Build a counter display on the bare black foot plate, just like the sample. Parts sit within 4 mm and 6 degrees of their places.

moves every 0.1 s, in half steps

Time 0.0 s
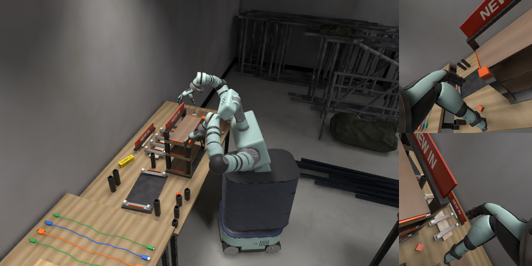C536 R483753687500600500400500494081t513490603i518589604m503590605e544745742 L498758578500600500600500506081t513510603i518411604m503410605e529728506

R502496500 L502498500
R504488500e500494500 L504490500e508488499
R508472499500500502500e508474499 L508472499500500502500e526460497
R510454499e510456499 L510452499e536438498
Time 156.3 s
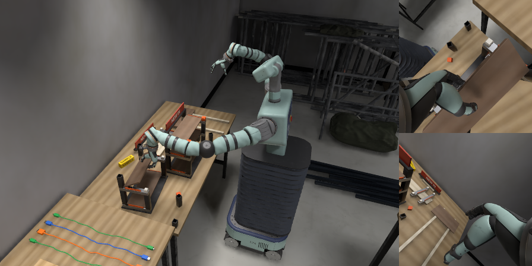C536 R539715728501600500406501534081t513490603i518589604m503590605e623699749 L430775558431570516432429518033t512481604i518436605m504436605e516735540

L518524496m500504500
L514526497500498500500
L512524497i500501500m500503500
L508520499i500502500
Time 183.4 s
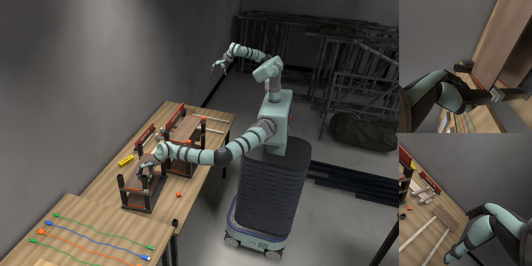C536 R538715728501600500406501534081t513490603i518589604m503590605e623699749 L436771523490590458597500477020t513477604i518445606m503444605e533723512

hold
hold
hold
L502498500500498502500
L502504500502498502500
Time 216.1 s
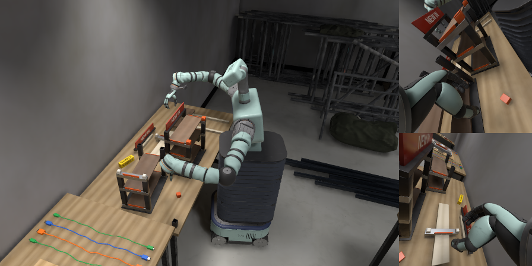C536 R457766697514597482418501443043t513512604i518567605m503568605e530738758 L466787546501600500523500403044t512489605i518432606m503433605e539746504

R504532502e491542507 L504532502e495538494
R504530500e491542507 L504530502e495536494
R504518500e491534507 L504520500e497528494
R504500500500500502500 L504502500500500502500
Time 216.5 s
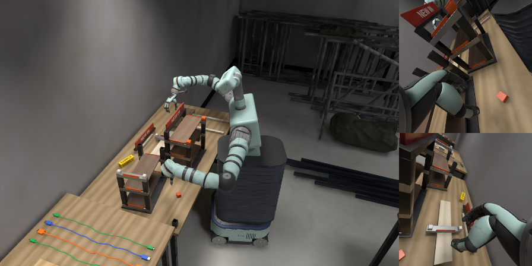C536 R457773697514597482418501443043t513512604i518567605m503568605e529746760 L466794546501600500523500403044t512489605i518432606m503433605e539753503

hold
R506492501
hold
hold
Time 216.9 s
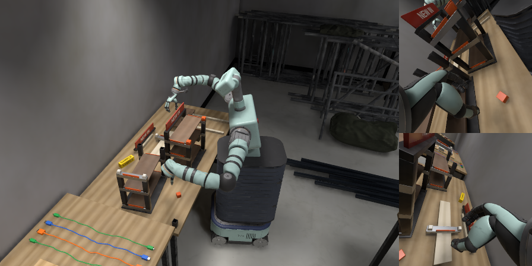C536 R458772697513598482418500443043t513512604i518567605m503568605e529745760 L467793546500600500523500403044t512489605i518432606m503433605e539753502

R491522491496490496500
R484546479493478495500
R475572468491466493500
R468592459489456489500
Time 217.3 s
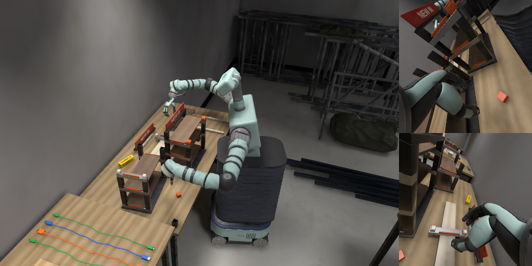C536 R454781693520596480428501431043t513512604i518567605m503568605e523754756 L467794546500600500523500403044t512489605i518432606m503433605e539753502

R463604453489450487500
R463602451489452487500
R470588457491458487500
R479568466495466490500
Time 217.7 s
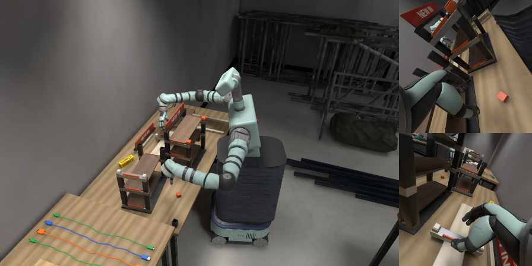C536 R447803683537591482457500410043t513512604i518567605m503568605e507768738 L466794546500600500523500403044t512489605i518432606m503433605e539753502

R488540479498480496500
R497516492500492498500 L504496502
R500502500
hold
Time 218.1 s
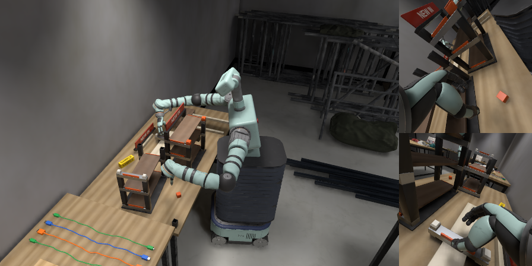C536 R445809680542590485466500406043t513512604i518567605m503568605e503770730 L467794546500600500523500403044t512489605i518432606m503433605e539753502

R502500502500500502500
R502500500
R502498500500500500500
R502496502
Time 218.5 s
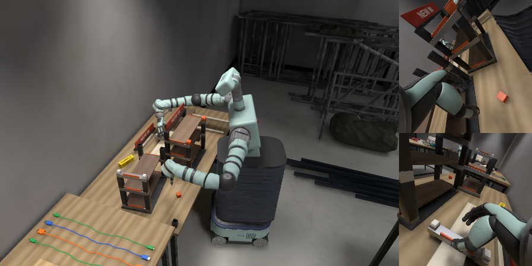C536 R445809679541590485466500406043t513511604i518567605m503568605e503770730 L466794546500600500523500403044t512489605i518432606m503433605e539753502

hold
hold
R502514502t500503500i500497500m500498500
R500530502t500504500i500495500m500495500
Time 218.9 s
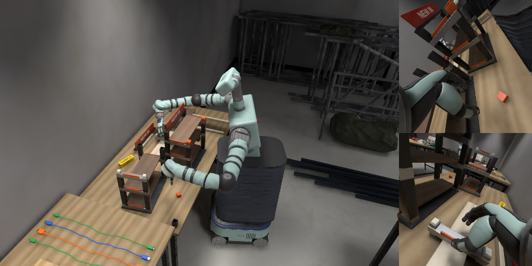C536 R445812680541590485466500406041t513513604i518566605m503567605e503771729 L467794546500600500523500403044t512489605i518432606m503433605e539753502

R500540502t500501500i500499500m500498500
R500542500t500505500i500497500m500499500
R500540502t500501500i500499500m500499500
R502532502t500503500i500497500m500499500
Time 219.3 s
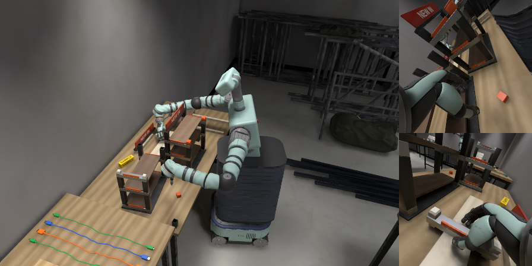C536 R444821680541590485466500406035t513516604i518563605m504564605e502775726 L466794546500600500523500403044t512489605i518432606m503433605e539753502

R502518502t500508499i500494499m500497500
Rt499504500i500495500m500496500
Rt499507500i500492500m500491500
Rt500508501i500491501m500489501
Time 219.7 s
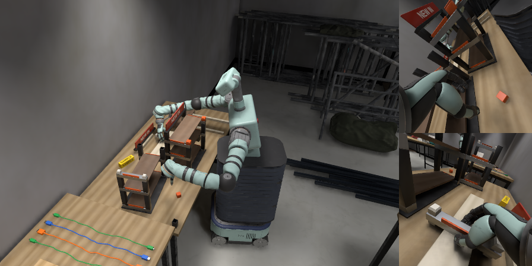C536 R444823680541590485466499406023t512522604i518557606m504558605e502776725 L467794546500600500523500403044t512489605i518432606m503433605e539753502

Rt500502501i500499500m500497501
Rt501505498i500497498m500503499
Rt501512496i500493497m500501499
Rt501514495i499491497m500499499
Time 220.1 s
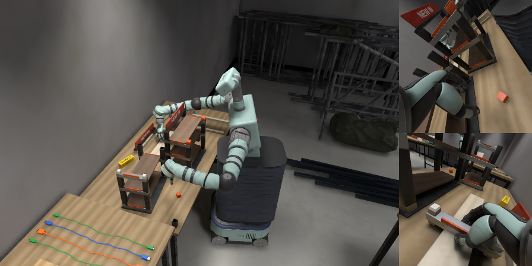C536 R444823680541590485466500406021t513524604i518556605m504558604e502776725 L467794546500600500523500403044t512489605i518432606m503433605e539753502

Rt501512496
Rt501514496i499488497m500495499
hold
hold
R504472502
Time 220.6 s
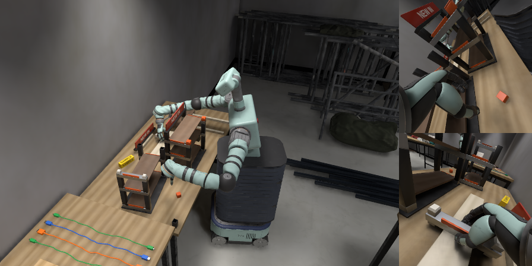C536 R444822680541590485466500406020t512523604i517556605m504557605e502776725 L466794546500600500523500403044t512489605i518432606m503433605e539753502

R506442503
R513408509500502500500t502513496i500490497m500497499
R523384514t503515496i500489497
R534378521500504500500
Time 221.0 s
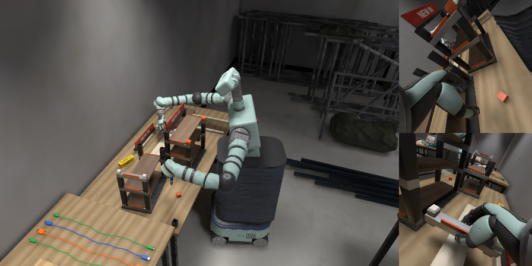C536 R447805681541590485465500406020t512523604i518556605m504557605e504769733 L466794546500600500523500403044t512489605i518432606m503433605e539753502

R536382523498506500500
R530406519498504498500
R521434514
R511464507
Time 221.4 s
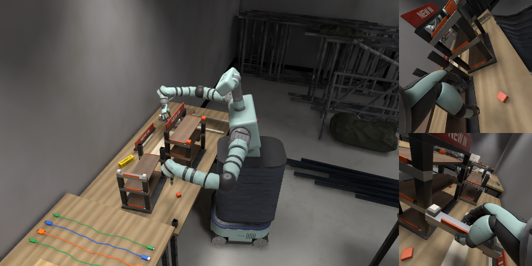C536 R453785685540590483462500407020t512524604i518556606m504557605e508760742 L467794546500600500523500403044t512489605i518432606m503433605e539753502

hold
hold
hold
hold
R504488502e500488496 L504490500
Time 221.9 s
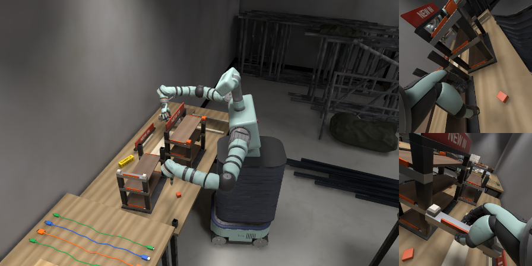C536 R453785685541590483462500407020t512524604i518556606m504557605e508759742 L466794546500600500523500403044t512489605i518432606m503433605e539753502

R504478502e501478494 L504478500e496494504
R504466500500502502500e501470488 L504468500500500502500e498486504
R504460500e502464484 L506462501e499478506
R504452502e502454480 L506454501e497470506
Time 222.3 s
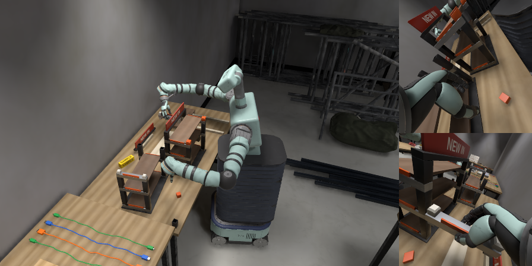C536 R453778685540590483462499408020t512524604i518556606m504557605e509753741 L467788546499600500523501403044t512489605i518432606m503433605e540749503

R504448502e502450480 L504448500e495464509
R502444500e500450478 L502444500e495462509
R500450500e500452478 L502452500e497466508
R502456500e502454480 L502458502e497468508
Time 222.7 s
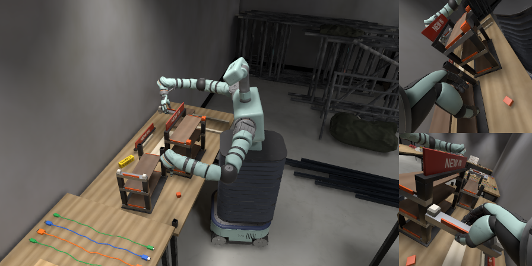C536 R453768685540590483462499408020t512524604i518556606m504557605e511741738 L467778546499600500523501403044t512489605i518432606m503433605e540740504

R502458502500500502500e502456482 L502458502e497468508
R502456502e502456480 L502456502e497468508
R502454502e502454478 L502456500e497466508
R504454500e500452478 L502456500e497464508
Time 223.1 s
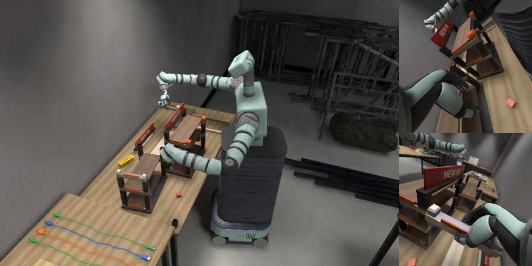C536 R453758685540590483462499408020t512524604i518556606m504557605e512731734 L467768546499600500523501403044t512489605i518432606m503433605e540732505

R504456500e500452478 L502454502e497462508
R502456502e500452478 L502454502e497462508
R502454502e500450478 L502454502e497462508
R502454502e500452478 L502456500e497462508
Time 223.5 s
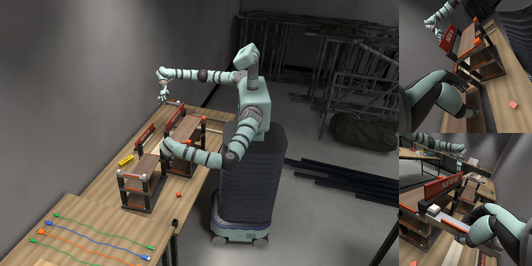C536 R453750685540590483462499408020t512524604i518556606m504557605e513721731 L467759546499600500523501403044t512489605i518432606m503433605e540723507

R502452502e498450478 L502454500e497460508
R502454500e498450478 L502454502e497460508
R502454500500500500500e498452478 L504454502e497460506
R504456502e498456478 L504458502e497462506
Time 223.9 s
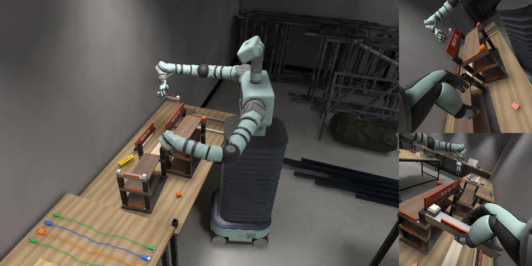C536 R453739685540590483462499408020t512524604i518556606m504557605e513710727 L467748546499600500523500403044t512489605i518432606m503433605e540713508

R504454502e498454478 L502456502e497462508
R502454500e498450478 L502454502e495460509
R502454502e498450478 L502454502e495458507
R504458502e498454478 L502458500e495460507
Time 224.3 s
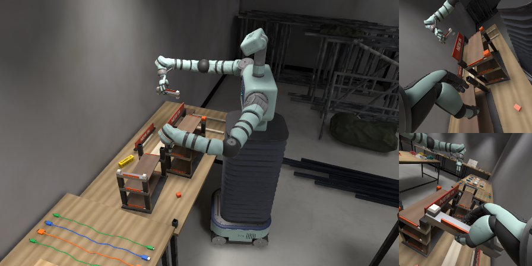C536 R453730685540590483462499408020t512524604i518556606m504557605e514701724 L467739546499600500523500403044t512489605i518432606m503433605e540704509

R504464502500500500500e498456478 L502466500e497464508
R502474502e496466480 L502474502e497472506
R502484500 L502484502
hold
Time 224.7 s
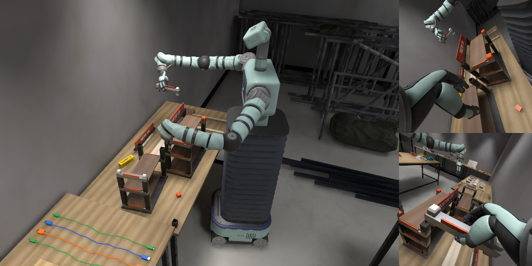C536 R453725685540590483462499408020t512524604i518556606m504557605e514694721 L466734546499600500523500403044t512489605i518432606m503433605e540698510

hold
R504492502500500500500 L502492502500500500500
hold
hold
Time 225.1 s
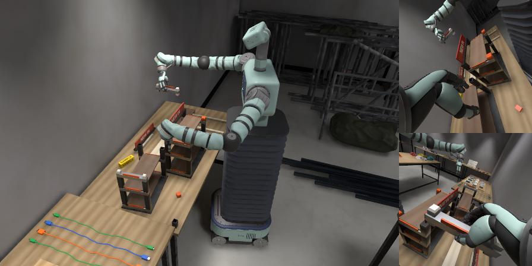C536 R453725685540590483462500408020t512524604i518556606m504557605e514694721 L466734546500600500523500403044t512489605i518432606m503433605e540698510

R504492502500500500500 B500501500
B502507503
Rt504515495i499488496 B505517507
B509528511
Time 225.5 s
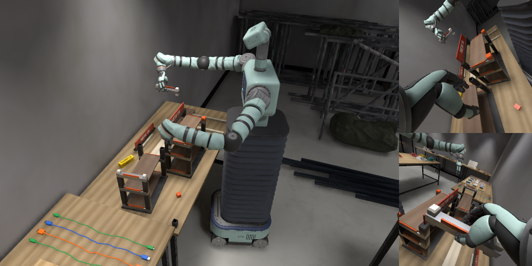C536 R452725683540590483463499407020t513524604i518556606m504557605e512694717 L467733543499600500524500403044t512489605i518432606m503433605e540698506

B512539515
B514548519
B515554521
B517559523
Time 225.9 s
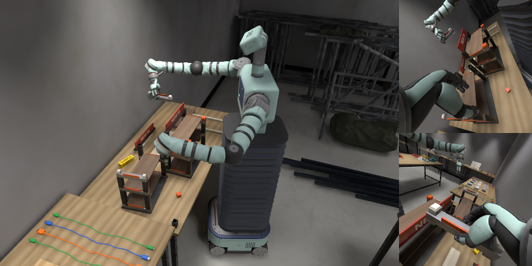C536 R442725653542590486468500405020t514524604i517556605m504557605e500694693 L464734515500600500529500404044t512489605i518432606m503433605e541698484

B518561524
Rt501514496 B518561524
B517559524
B515555522
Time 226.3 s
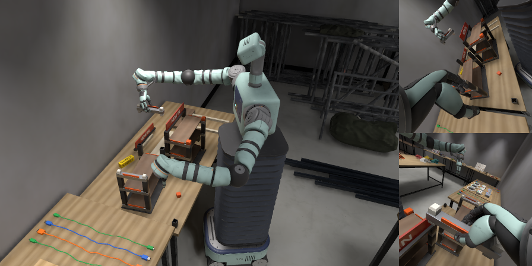C536 R432725616543590489475500403020t513523604i517556605m504557605e488694660 L465734480499600500536500407044t512489605i518432606m503433605e543698455

B514549519
B512541516
B509531513
B506520508
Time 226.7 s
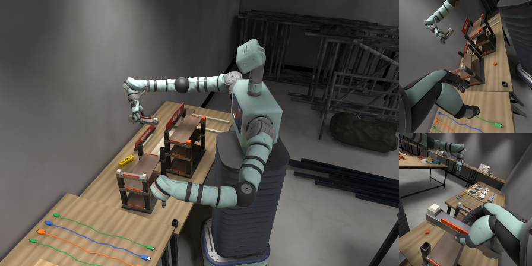C536 R427724589543590491480500402020t513523604i517556605m504557605e481694638 L467735455499600501540501409044t512489605i518432606m503433605e546698434

hold
hold
hold
hold
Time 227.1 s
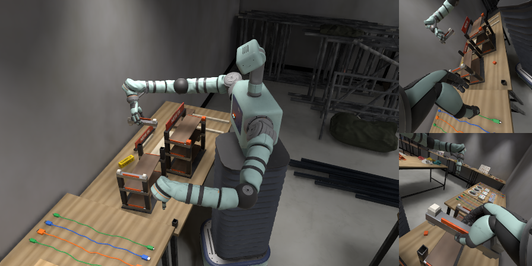C536 R427725589543590491480499402020t513523604i517556605m504557605e480694635 L467733454499600500541500409044t512489605i518432606m503433605e547698432

hold
hold
hold
hold
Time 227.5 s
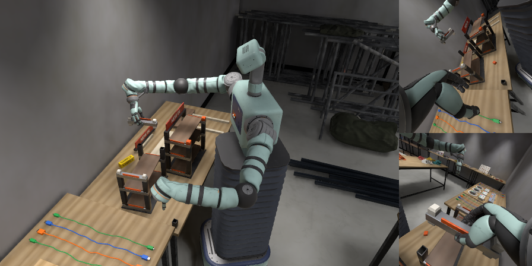C536 R427724587543590491480500402020t513523604i517556605m504557605e480694634 L467734453500600500541501409044t512489605i518432606m503433605e546698432

hold
hold
R509516507
R513540507
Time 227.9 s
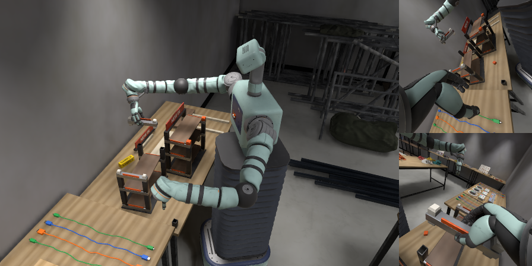C536 R427725588543590491480500402020t513523604i517556605m504557605e480695635 L467734454499600500541500409044t512489605i518432606m503433605e547698432

R517564510500502500500
R522584516
R524596518498502500500
R524596518498504500500
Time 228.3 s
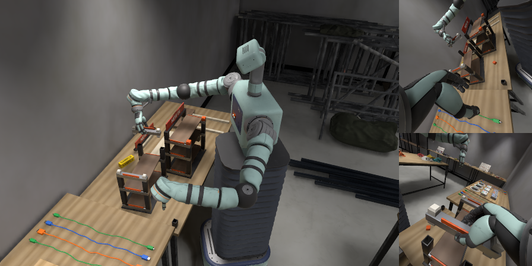C536 R431745590543590490479499402020t513523604i517556605m504557605e484707639 L467734453499600500541500409044t512489605i518432606m503433605e547698432

R520584516
R515566511
R509538505
R504512502
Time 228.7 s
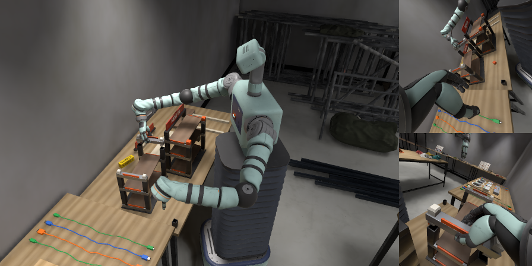C536 R434760593543590489478499403020t513523604i517556605m504557605e487714639 L467734454499600500541500409044t512489605i518432606m503433605e547698432

R502502500
hold
R504496502
hold
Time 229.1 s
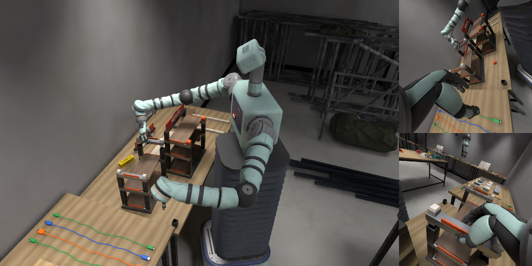C536 R434761593543590490478499403020t513523604i517556605m504557605e488714639 L467734453499600500541500409044t512489605i518432606m503433605e546698432

hold
hold
R502496502
R502498502
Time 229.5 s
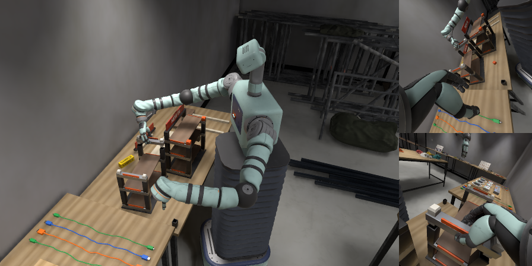C536 R434761593543590489478499403020t513523604i517556605m504557605e488714639 L467734453499600500541500409044t512489605i518432606m503433605e546698432

R502500502500502500500
R504502504
R504502504
R502502504
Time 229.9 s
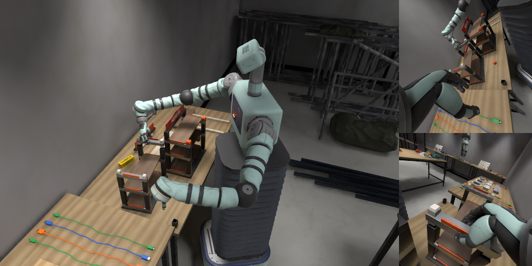C536 R434762593543590489477499403020t513523604i517556605m504557605e488715639 L467734454499600500541500409044t512489605i518432606m503433605e546698432

R502504502
R502506502
R502506502
R504506502
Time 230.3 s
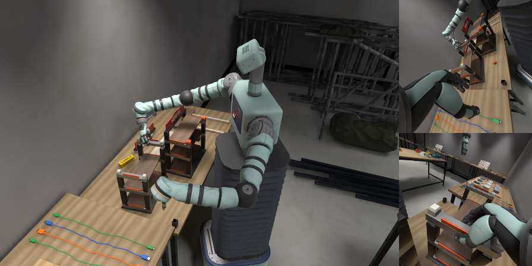C536 R434764593543590489477499403020t513523604i517556605m504557605e488716638 L467734453499600500541500409044t512489605i518432606m503433605e546698432

R504506502
R502506502
R502506502
R504506500
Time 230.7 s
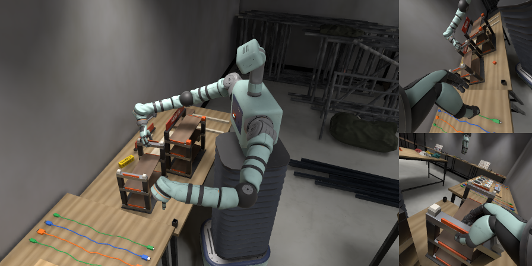C536 R434767593543590489477499403020t513523604i517556605m504557605e488716637 L467734454499600500541500409044t512489605i518432606m503433605e546698432

R504506502
R502502502
hold
hold
hold
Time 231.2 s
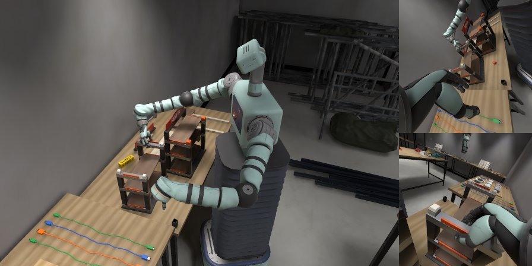C536 R434768593543590489477499403020t513523604i517556605m504557605e488716636 L467734453499600500541500409044t512489605i518432606m503433605e546698432

Rt501508498i500494499m500499500
Rt499500500i500499500m500499500
Rt500499500i500501500m500501500
Rt500498500i500501500m500502500
Rt500498500i500502500m500503500
Rt500498500i500503500m500503500
R504498502t500498500m500501500
Rt500498500i500502500
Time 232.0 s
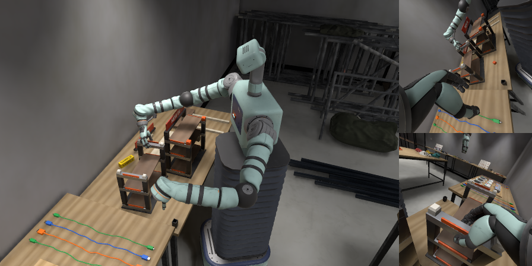C536 R434768593543590489477499403027t513520604i518559606m504560605e488716636 L467734453499600500541500409044t512489605i518432606m503433605e546698432

Rt500498500
Rm500501500
R502484502t500495500i500505499m500505500
R502458502t500493500i500507499m500507500
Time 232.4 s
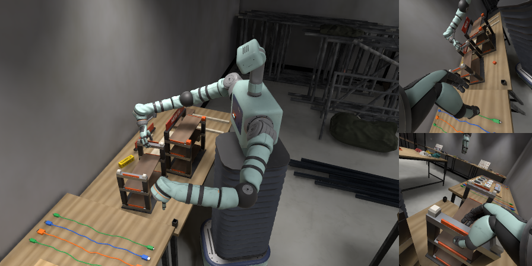C536 R434766593543590489477499403034t512516604i518563605m504563605e488716637 L467734453499600500541500409044t512489605i518432606m503433605e546698432

R503438506500502502500i500506500
R503428512498504502500
R502440536500512502500
R499468572500524504500
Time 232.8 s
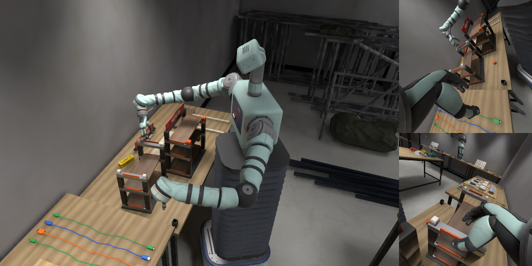C536 R433753598540591487470500405043t512512604i518568605m504567605e489713646 L467734453499600500541501409044t512489605i518432606m503433605e546698432

R498490603503534506500
R498504621505540508500
R507512626507542507500e561498584
R522518624508540503500e566494582
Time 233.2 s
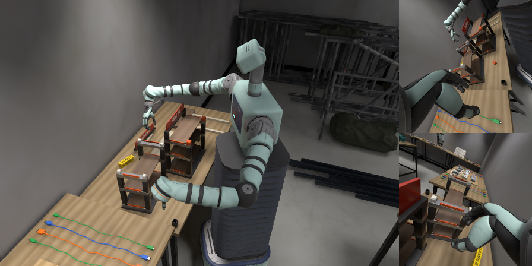C536 R433755624530593480443501418043t512511604i518568605m504567605e501714665 L467734454499600500541500409044t512489605i518432606m503433605e546698432

R538520619508538497500
R550522614507538491500
R557524611509536489500
R561526608509536487500
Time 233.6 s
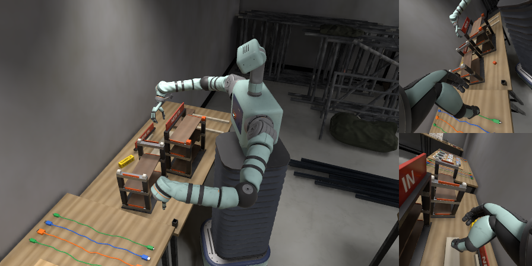C536 R444761649530593478422510438043t512511604i518568605m504567605e518712680 L467734454499600500541500409044t512489605i518432606m503433605e546698432

R563526606507536485500
R565524604505534485500
R565524606505534485500
R565526606503534486500
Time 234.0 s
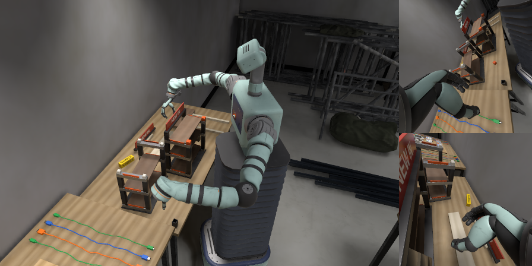C536 R458767672533590472410521461043t512511604i518568605m504567605e533707689 L467734454499600500541500409044t512489605i518432606m503433605e546698432

R568534598505528487500
R575544585507516493500
R580558560510498503500
R586576532515480513500
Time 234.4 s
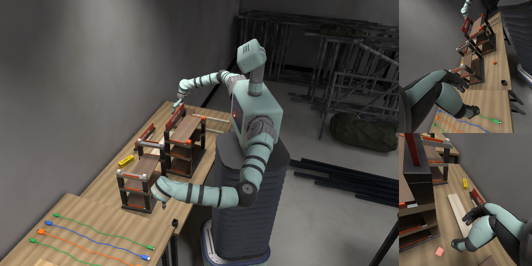C536 R474778689532591475408524468043t512511604i518568605m504567605e545706693 L467734454499600500541500409044t512489605i518432606m503433605e546698432

R586586512516464521500
R586590497517454526500
R585592489515452531500
R585594488511450531500
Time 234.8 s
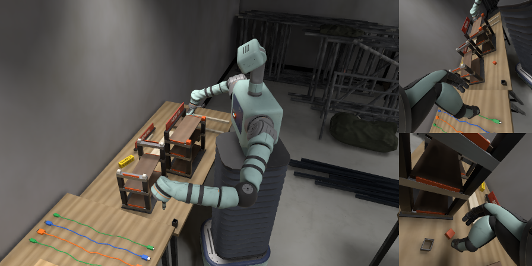C536 R493799689517598494420511441043t512511604i518568605m504567605e561717689 L467734454499600500541500409044t512489605i518432606m503433605e546698433

R577586488507452529500
R565572491505460526500
R546550493504472520500
R524524496501484510500
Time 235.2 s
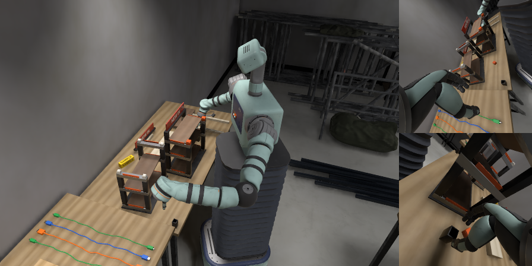C536 R504814687501600499437500422043t512511604i518568605m504567605e570729681 L467734454499600500541500409044t512489605i518432606m503433605e546698433

R510506499
R504500500
R502498500502500500500
R502498500
